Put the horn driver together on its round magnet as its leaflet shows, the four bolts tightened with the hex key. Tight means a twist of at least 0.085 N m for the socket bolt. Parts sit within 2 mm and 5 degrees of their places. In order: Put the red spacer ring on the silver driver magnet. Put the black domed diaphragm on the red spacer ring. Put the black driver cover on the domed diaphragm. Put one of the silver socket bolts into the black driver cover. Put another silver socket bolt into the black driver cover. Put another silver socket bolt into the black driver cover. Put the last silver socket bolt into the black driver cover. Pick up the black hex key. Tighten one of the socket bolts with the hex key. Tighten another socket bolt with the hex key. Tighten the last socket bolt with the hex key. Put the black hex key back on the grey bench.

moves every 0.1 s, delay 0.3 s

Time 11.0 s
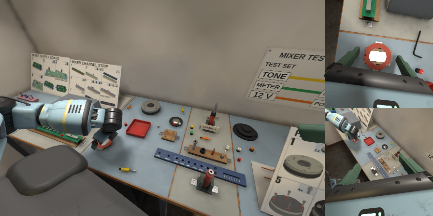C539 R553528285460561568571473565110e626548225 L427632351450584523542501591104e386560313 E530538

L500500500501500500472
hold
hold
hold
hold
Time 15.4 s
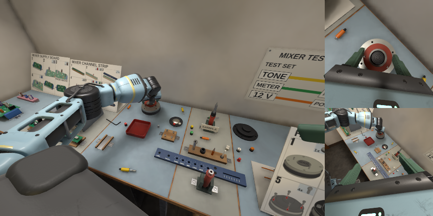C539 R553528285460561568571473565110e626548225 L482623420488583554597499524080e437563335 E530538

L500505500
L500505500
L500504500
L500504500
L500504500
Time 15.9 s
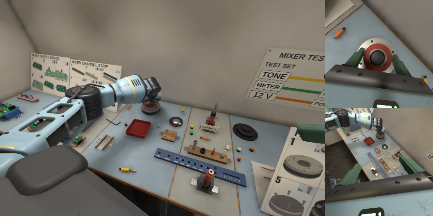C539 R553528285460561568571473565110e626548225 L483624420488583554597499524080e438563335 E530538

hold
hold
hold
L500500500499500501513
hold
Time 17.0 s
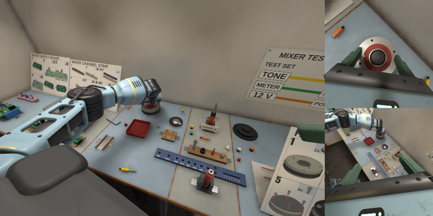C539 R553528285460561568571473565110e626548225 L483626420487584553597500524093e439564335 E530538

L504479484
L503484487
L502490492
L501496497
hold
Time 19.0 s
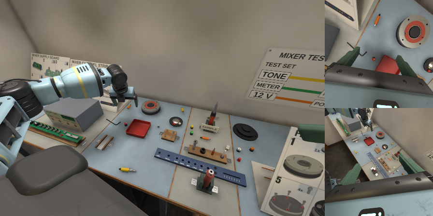C539 R552528285460561568571473565110e626548225 L449609391498596528600504496104e397554323 E530538

L464495478491508500500
L471496482492506500500
L480497488494504500500
L488498493497502500500
hold
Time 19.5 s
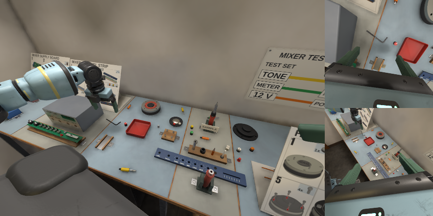C539 R552528285460561568571473565110e626548225 L427606378501600510598501479104e382552311 E530538

hold
hold
B500500497
B502499486
L500500500 B503497472
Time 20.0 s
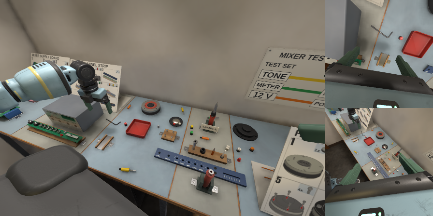C539 R552528285460561568571473565110e626548225 L423605375501600506597500476104e379551308 E530538

B505495457
B506494446
L501500500 B507494437
B508493431
B508493428
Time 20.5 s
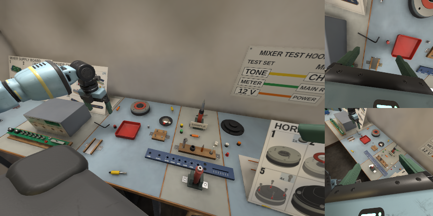C539 R553528285460561568571473565110e625548228 L423605375501600506597500476104e377551305 E530538

B508493429
B507493434
B506494441
B505495451
B504497463
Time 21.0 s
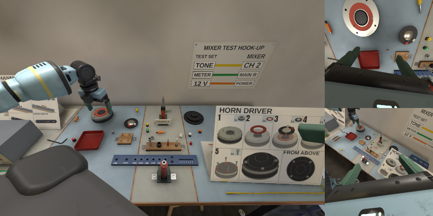C539 R552528285460561568571473565110e625548229 L423606375501600505597500476104e376551304 E530538

B503498477
hold
hold
hold
hold
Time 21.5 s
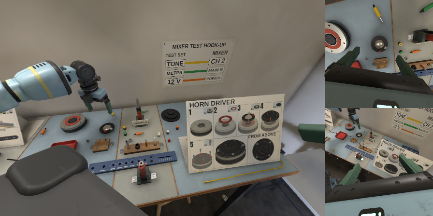C539 R552528285460561568571473565110e625548226 L423606375501600506597501476104e379551307 E530538

hold
L500502500
L500509499
L500518499
L500526499
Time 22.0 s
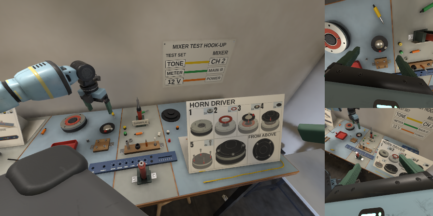C539 R552528285460561568571473565110e626548225 L423606375501600506597500476104e379551308 E530538

L500529499
L500525499
L500518499
L500509500
hold
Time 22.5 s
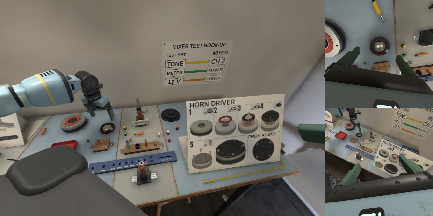C539 R552528285460561568571473565110e626548225 L423616374501600506597500476104e379553308 E530538

L501500500499501500500
hold
L500500500500500500500
L500501500
L500507499
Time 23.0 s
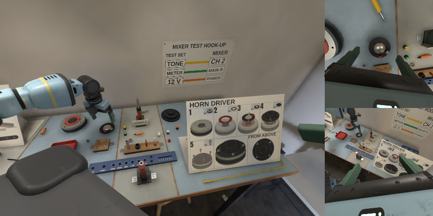C539 R552528285460561568571473565110e626548225 L423621374501600505597500476104e380554308 E530538

L501515499
L501521499
L501523499
L501519499
L501515499
L500512500
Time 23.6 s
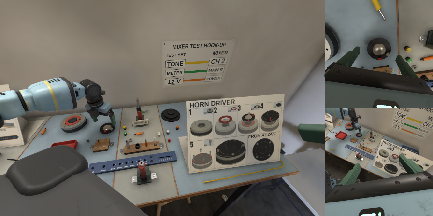C539 R552528285460561568571473565110e626548226 L423625374501600505597500476104e380555309 E530538

L500511500
L500506501
L500502501
L500500500
L500500499501499500472
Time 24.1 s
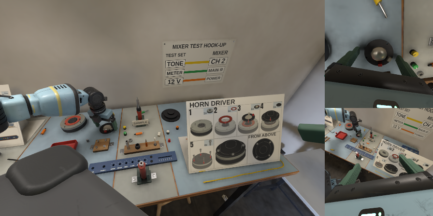C539 R552528285460561568571473565110e626548225 L424635374501600505597500476104e382557310 E530538

hold
L500500500500500500500
hold
hold
hold
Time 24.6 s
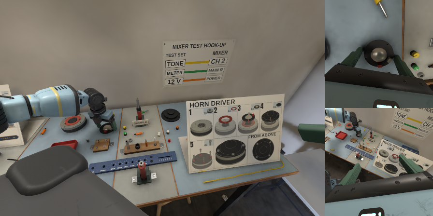C539 R552528285460561568571473565110e626548225 L424636374501600506597500477084e382557310 E530538

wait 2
L500490500
L500479500500499500500
L498476501500495499500
L496480501500490500500
L493486501500485500500
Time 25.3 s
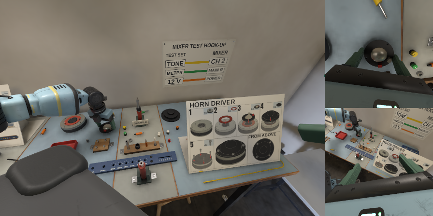C539 R552528285460561568571473565110e626548225 L424633374501600506597500477080e381557309 E530538

L492490502500483500500
L492492502500482500500
L493493502500482500500
L492493502500482500500
L492493502500482500500
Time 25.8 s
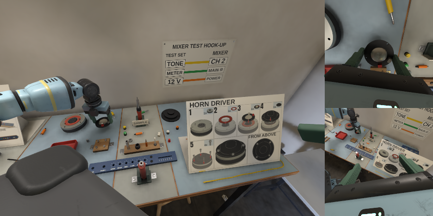C539 R552528285460561568571473565110e626548225 L421624374500600506600500501080e379555308 E530538

L492494501500482500500
L492495501500482500500
L492495502500482500500
L493495502500482501500
L493495502500482501500
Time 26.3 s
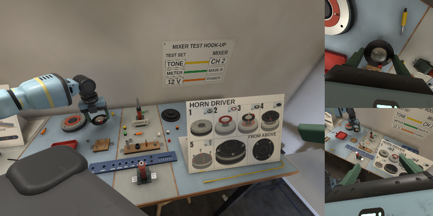C539 R552528285460561568571473565110e626548225 L416620375499600505594499535080e378554307 E530538

L493496502500482500500
L492497501500482500500
L492497501500482500500
L492497502500482500500
L493498502500482500500
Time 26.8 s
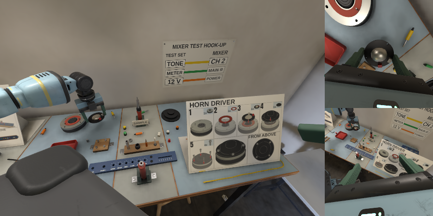C539 R552528285460561568571473565110e626548225 L412618376496600504576500565080e378554306 E530538

L493498501500482500500
L492498501500483500500
L492498502500482500500
L493498502500482500500
L493498501500482500500
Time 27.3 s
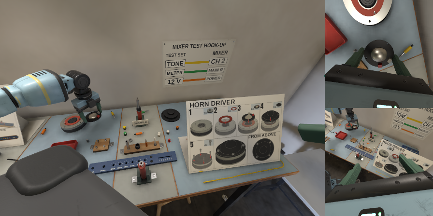C539 R552528285460561568571473565110e626548225 L408617377495600503549500587080e378554306 E530538

L493498501500482500500
L492497501500482500500
L492498502500482500500
L492498502500482500500
L493498501500482501500e500496502
